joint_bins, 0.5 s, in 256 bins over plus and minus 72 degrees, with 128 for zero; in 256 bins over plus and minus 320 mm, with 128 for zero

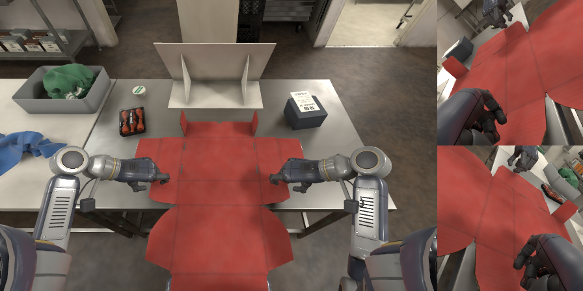R joints 94 19 -76 109 65 -103 -71, 344 -207 32, 3 12 -99, 26 96 12, 27, tips 16 18 106, 16 77 108, 6 44 74, -10 40 66, -21 39 59. L joints 96 30 -87 109 74 -92 -67, 346 203 31, 3 -13 -99, -25 96 -13, 27, tips 17 -18 106, 16 -76 107, 6 -44 74, -10 -40 66, -21 -39 60. Torso joints 515. Base. Head 0 55. Camera 104 0 605, 57 0 -82, 0 -100 0

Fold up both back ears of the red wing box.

140 116 119 123 119 128 117 72 128 128 128 128 128 128 128 128 128 128 128 128 128 128 128 136 121 118 124 123 132 120 73 128 128 128 128 128 128 128 128 128 128 128 128 128 128 128 128 128 128 128 128 128
